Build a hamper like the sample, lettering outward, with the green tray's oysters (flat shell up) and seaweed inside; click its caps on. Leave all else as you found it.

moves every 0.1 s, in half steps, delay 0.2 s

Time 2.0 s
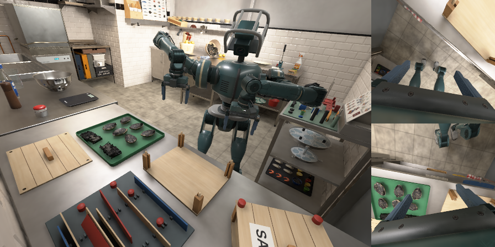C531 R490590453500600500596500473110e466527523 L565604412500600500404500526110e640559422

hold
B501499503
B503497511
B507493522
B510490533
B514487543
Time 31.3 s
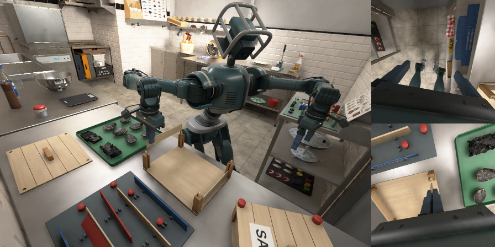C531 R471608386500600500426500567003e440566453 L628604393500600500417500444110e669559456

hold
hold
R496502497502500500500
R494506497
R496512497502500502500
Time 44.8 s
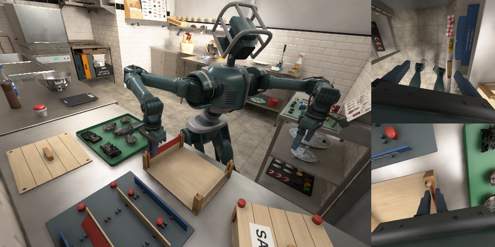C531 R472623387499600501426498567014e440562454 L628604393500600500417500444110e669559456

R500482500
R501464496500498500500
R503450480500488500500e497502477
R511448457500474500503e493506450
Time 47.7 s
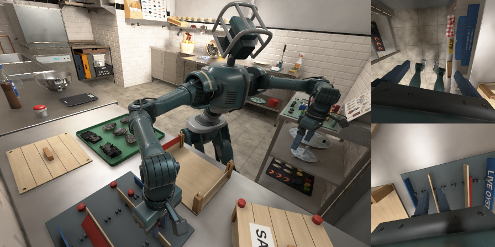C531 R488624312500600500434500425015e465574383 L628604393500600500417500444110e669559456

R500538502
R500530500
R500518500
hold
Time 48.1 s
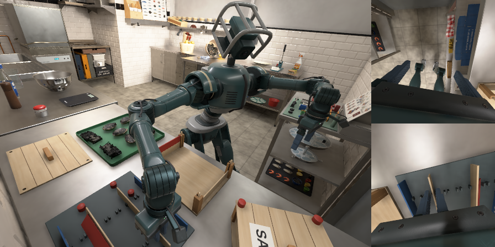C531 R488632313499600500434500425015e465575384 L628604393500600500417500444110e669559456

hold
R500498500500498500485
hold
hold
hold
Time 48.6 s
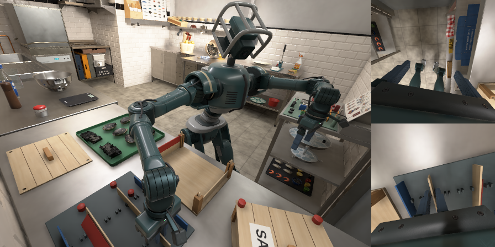C531 R488633313500600500434500425011e465576384 L628604393500600500417500444110e669559456

hold
hold
R500484500
R500464500
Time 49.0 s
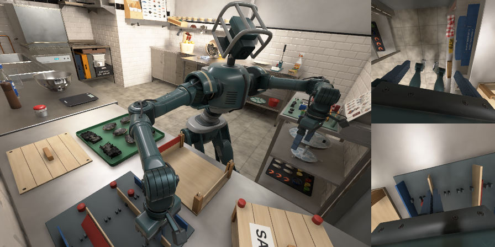C531 R488633313500600500434500425003e465576384 L628604393500600500417500444110e669559456

R500442500
R500430502
R505424507
R512426514500500500500
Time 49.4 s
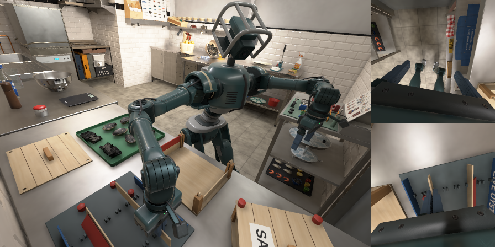C531 R488622313500600500434500425003e465574384 L628604393500600500417500444110e669559456

R522434530
R531444545
R547462564500502500500
R559478578
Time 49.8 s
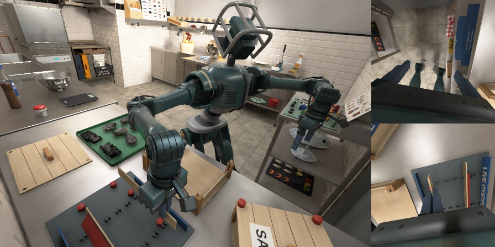C531 R493608318500600500434500425003e463571385 L628604393500600500417500444110e669559456

R564492587
R565498589
R565502589
R568502587
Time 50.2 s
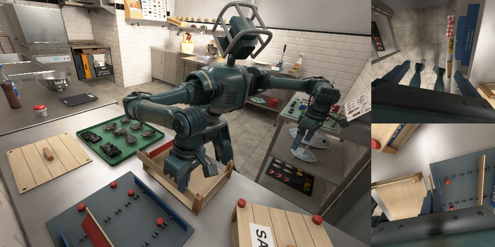C531 R506605335499600499434499425003e458570390 L628604393500600500417500444110e669559456

R568502587
R568502587502502498500
R565502589
R565502589e519498481 Le500500502
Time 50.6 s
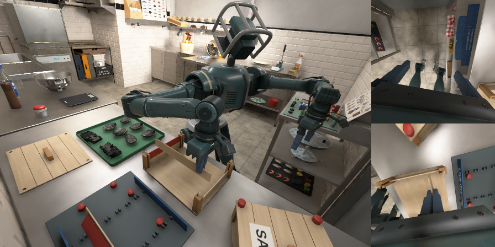C531 R520605353499600499433499426003e458570390 L628604393500600500417500444110e669559456

R566502587
R566500585
R562502582
R556504573
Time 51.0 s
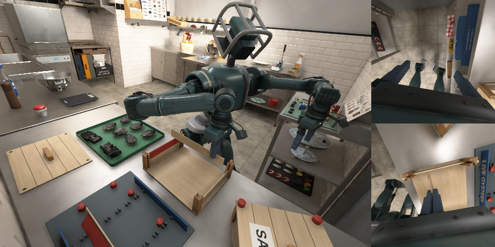C531 R534605371500600499433499426003e463570385 L628604393500600500417500444110e669559456

R539514550
R518522525
R505518507
hold
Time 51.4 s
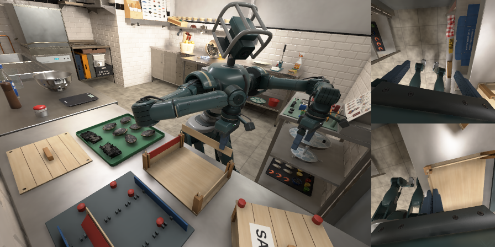C531 R543608382500600499433499426003e470571379 L628604393500600500417500444110e669559456

hold
R500500500
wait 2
R502504498502500500500
R505506497504500501500
R504512499
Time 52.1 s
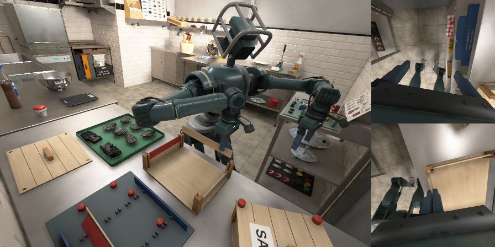C531 R543609382500600500433500426003e470572379 L628604393500600500417500444110e669559456

R500518500
R498520500
R500518500
R502516500
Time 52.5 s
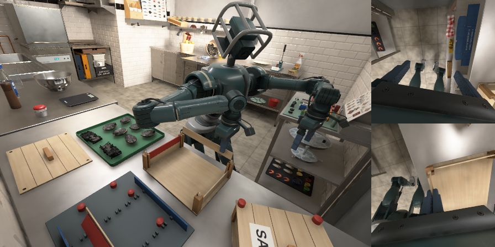C531 R543612382500600501433501426003e470573379 L628604393500600500417500444110e669559456

R500512500
R498508500
R498504500500498500500
hold
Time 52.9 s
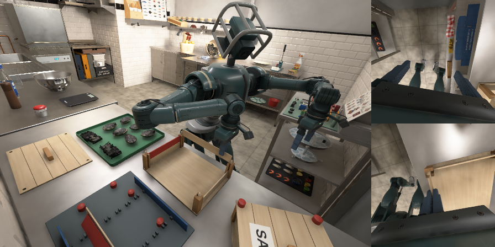C531 R544615382500600501433501426003e470573380 L628604393500600500417500444110e669559456

R500502498
R502502500500500500500
R502502500498504500500
hold
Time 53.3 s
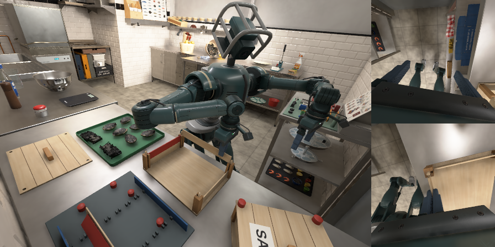C531 R543615382499600502433501426003e470573379 L628604393500600500417500444110e669559456

R500502500500502500500
R500504500
R500506500500498500500
hold
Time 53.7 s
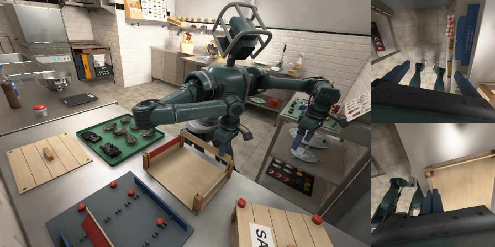C531 R544616382499600501432500427003e470574379 L628604393500600500417500444110e669559456

hold
hold
R500514500
R500528500
R500544500
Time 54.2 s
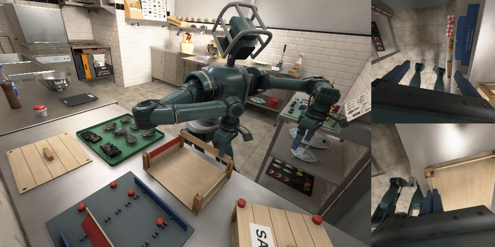C531 R544616382499600501433500426003e470574380 L628604393500600500417500444110e669559456

R500550500
R500552502
R500544502
R500532500
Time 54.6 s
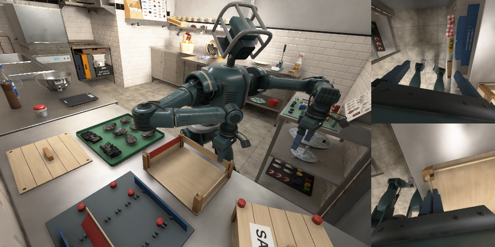C531 R543626382499600501433500426003e469577380 L628604393500600500417500444110e669559456

R500520500
R500510500
hold
hold
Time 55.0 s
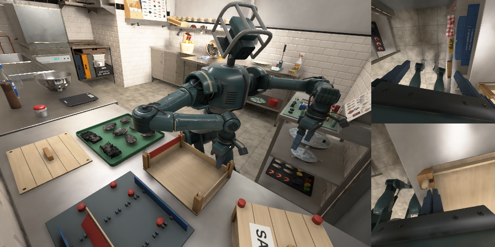C531 R543632382499600501433500426003e469578381 L628604393500600500417500444110e669559456

R500500500502500500511
hold
hold
hold
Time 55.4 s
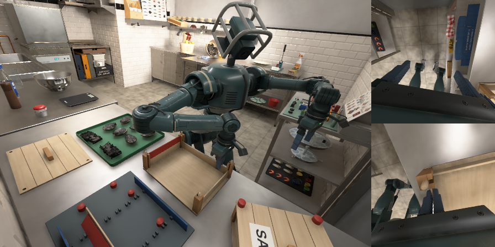C531 R543633382499600501433500426013e469578381 L628604393500600500417500444110e669559456

hold
hold
hold
R500496500
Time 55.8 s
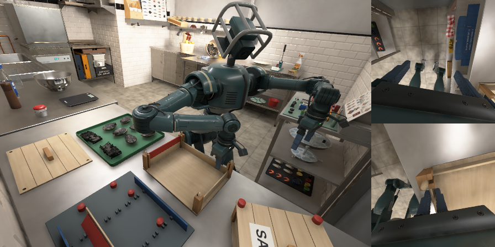C531 R543633382499600501433500426014e469578381 L628604393500600500417500444110e669559456

R500482500
R498464498
R492442489
R481430477498500500503
R465444450
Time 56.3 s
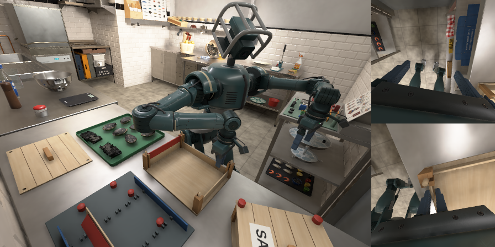C531 R543627381499600502433501426014e468576381 L628604393500600500417500444110e669559456

R448470427
R436488413
R435496409500498500500
R435500409
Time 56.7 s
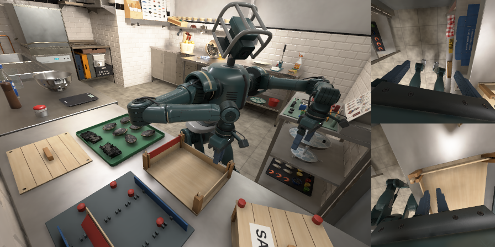C531 R534617370500600501433500426017e461572387 L628604393500600500417500444110e669559456

R435502409498498500503
R433500409
R433500409498500502504
R435500409498500502500
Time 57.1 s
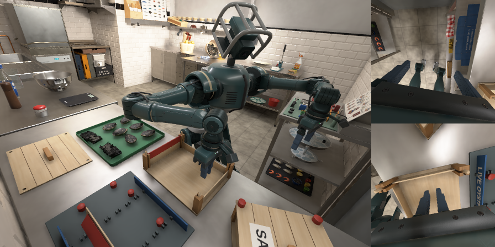C531 R520617351500600501434501425020e457571391 L628604393500600500417500444110e669559456

R437500409
R442504418498498500500
R452510432
R470522457
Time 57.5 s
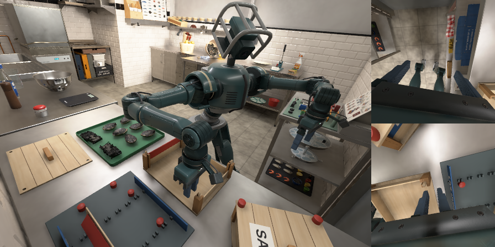C531 R506617332500600501434501425022e459572390 L628604393500600500417500444110e669559456

R491530482
R501522496
hold
hold
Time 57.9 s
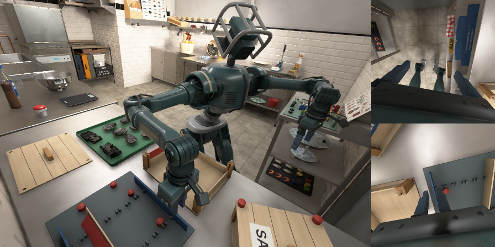C531 R500622325500600500434501425022e460573388 L628604393500600500417500444110e669559456

hold
hold
R500516502500500500494
R499530504
R499540504
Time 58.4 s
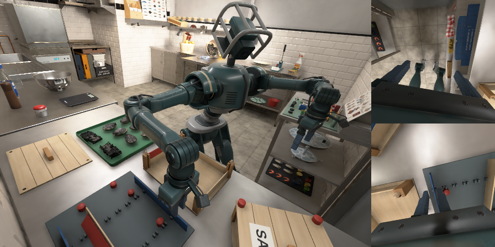C531 R500622325500600500434500425022e460573388 L628604393500600500417500444110e669559456

R500542502
R500540500
R500532500
R500518500
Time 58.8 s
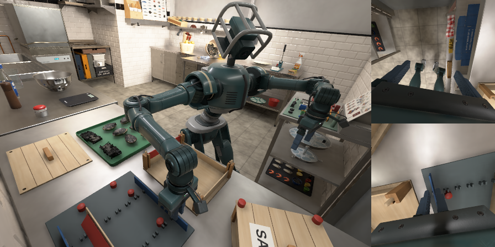C531 R500631326500600500434500425016e460574389 L628604393500600500417500444110e669559456

hold
hold
R500500500500500500485
hold
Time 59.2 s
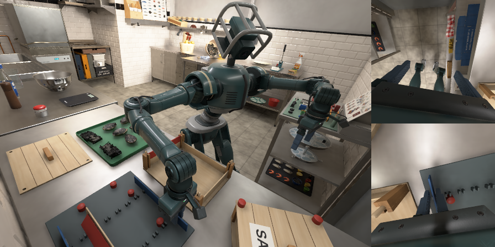C531 R500634326500600500434500425016e460574389 L628604393500600500417500444110e669559456

hold
hold
hold
hold
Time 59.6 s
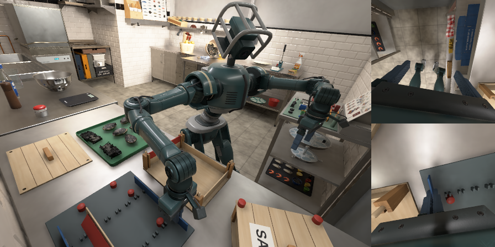C531 R500634326500600500434500425003e460574389 L628604393500600500417500444110e669559456

R500484500
R500464500
R500444500
R500434502
R503428505
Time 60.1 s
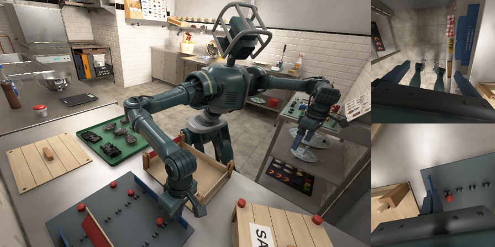C531 R500629326500600500434500425003e459573389 L628604393500600500417500444110e669559456

R508428511
R517434523
R525442534
R538454552
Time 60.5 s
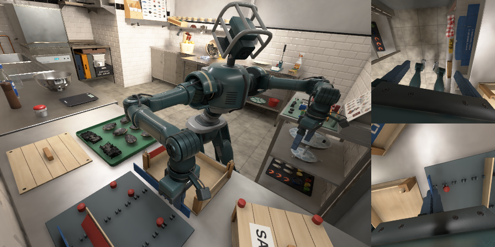C531 R501614327500600500434500425003e460572389 L628604393500600500417500444110e669559456

R550466568
R559482580
R560494582
R562500584502502500500
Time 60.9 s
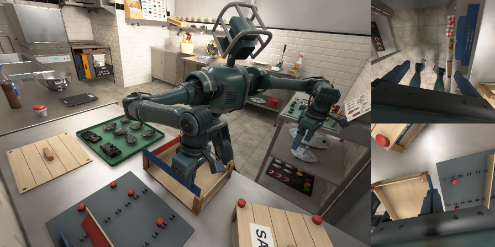C531 R510605339500600500434500425003e459571390 L628604393500600500417500444110e669559456

R562502584
R562502584
R562502584
R562502584
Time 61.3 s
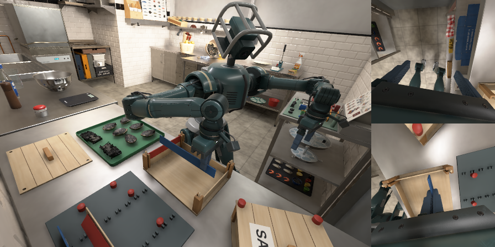C531 R524605356500600499433499425003e460571388 L628604393500600500417500444110e669559456

R562500584502502498500e540504466
R559502578e544502464
R550504568
R533514546
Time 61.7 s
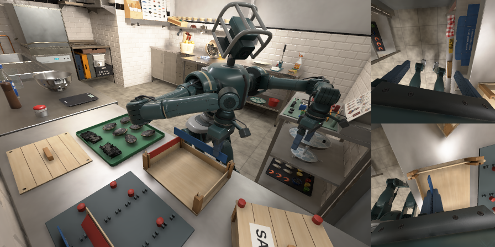C531 R537605374500600500433500426003e467572381 L628604393500600500417500444110e669559456

R517522521
R505518505
hold
hold
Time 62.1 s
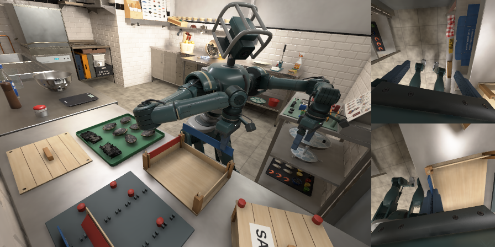C531 R544608382500600500433500426003e472574378 L628604393500600500417500444110e669559456

R500500500
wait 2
R500504500500500502500
R500510500
R500516500
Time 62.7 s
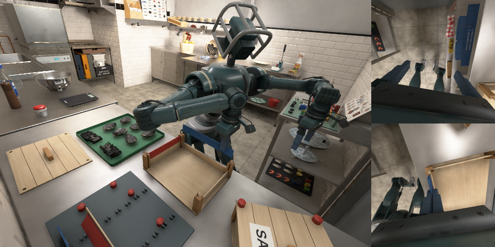C531 R544609382500600500433500426003e472574378 L628604393500600500417500444110e669559456

R500518500
R500520502
R500518500
R500516500
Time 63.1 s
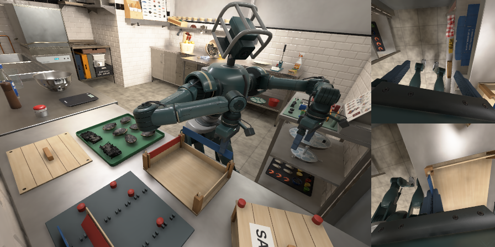C531 R544612382499600500433499426003e471575379 L628604393500600500417500444110e669559456

R500512500
R500508500500498500500
R500504498
R500502498500498500500
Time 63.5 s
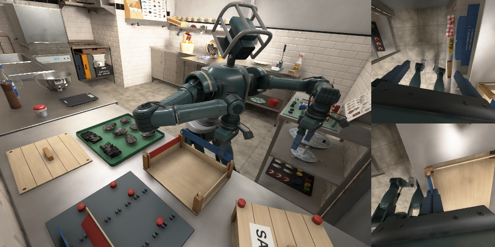C531 R544615382499600500433499426003e471576379 L628604393500600500417500444110e669559456

R500502500
R500502500500502500500
R502502502502506500500
hold
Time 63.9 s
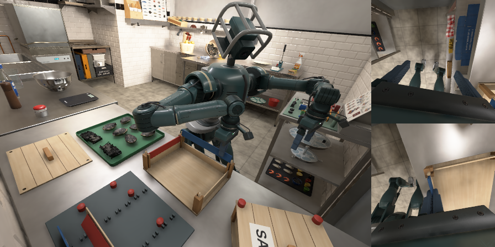C531 R544615382499600500433499425003e471576379 L628604393500600500417500444110e669559456

R500502500500502500500
R498504500
R498504500500498500500
R500504500
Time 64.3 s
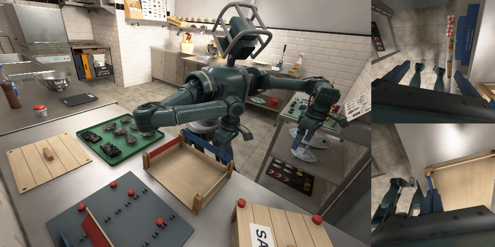C531 R544616382499600501432500427003e471576379 L628604393500600500417500444110e669559456

R500502498498498498500
hold
hold
R500510500
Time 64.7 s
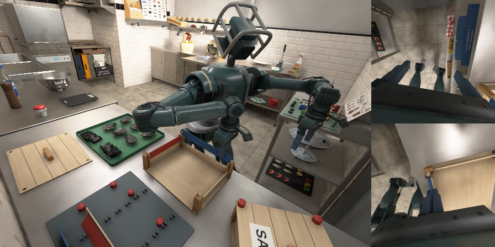C531 R544616382500600500433500426003e470576380 L628604393500600500417500444110e669559456

R500520500
R500526502
R500528502
R500522500
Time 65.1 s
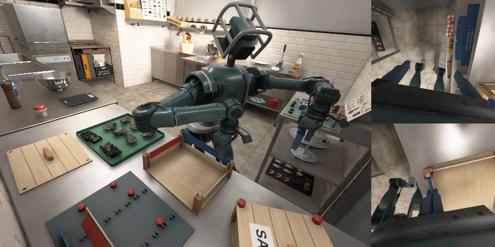C531 R544620382500600500433500426003e470577380 L628604393500600500417500444110e669559456

R500516500
hold
hold
hold
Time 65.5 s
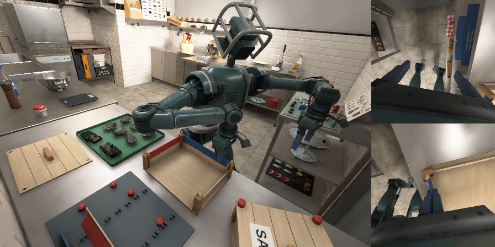C531 R544624382500600500433500426003e469578380 L628604393500600500417500444110e669559456

R500500500500500502511
hold
hold
hold
hold
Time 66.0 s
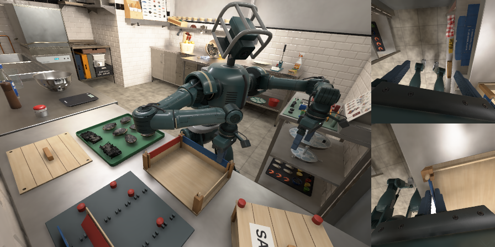C531 R544624382499600500433499426014e470578380 L628604393500600500417500444110e669559456

hold
R500484500
R497466495
R483456477
R466460456498500502500
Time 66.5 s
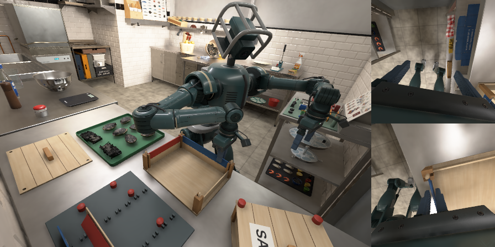C531 R543620381499600500433499426014e470577380 L628604393500600500417500444110e669559456

R447474435
R435490421497498504500
R430500414495498503500
R430500414495500503500
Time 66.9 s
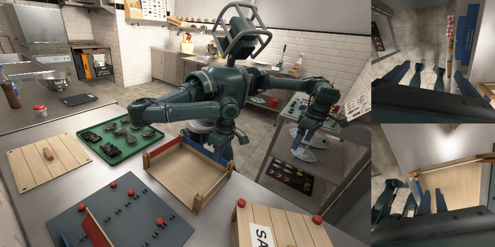C531 R533614369498600499433498426014e462573386 L628604393500600500417500444110e669559456

R430500414495500505500
R432500415495500505500
R432500415495500503500
R430500414493500503500
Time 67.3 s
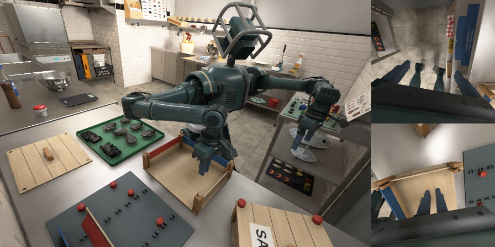C531 R518614352495600496433494426014e457571392 L628604393500600500417500444110e669559456

R430500412493498503500
R432500415495498505500
R432500415495500505500
R432500413495500503500
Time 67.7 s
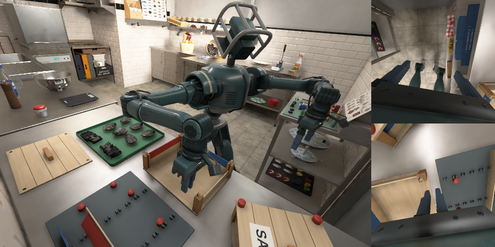C531 R502614334493600493434490425014e456571392 L628604393500600500417500444110e669559456

R430498412495500503500
R432498413493498503500
R432500413493498505500e529506470
R432500413e540504464
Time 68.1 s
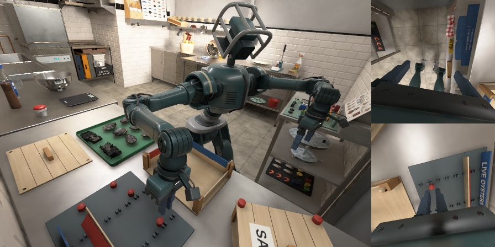C531 R487614316491599491435487426014e460573388 L628604393500600500417500444110e669559456

R436498415495500505500
R443502424495500505500
R463512450
R484522473
